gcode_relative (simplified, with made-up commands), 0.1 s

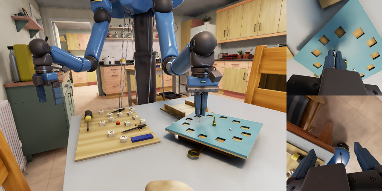R 590 -148 103, 0 0 -100, 0 -100 0, 94. L 472 467 78, 0 0 -100, -30 95 0, 7. Base. Camera 1005 506 267, -88 -42 -24, -42 91 -5

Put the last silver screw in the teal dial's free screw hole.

T2 G91 G1 X-0.5 Y-0.2 Z-0.2 A0.0 B0.0 C0.2 S0.0
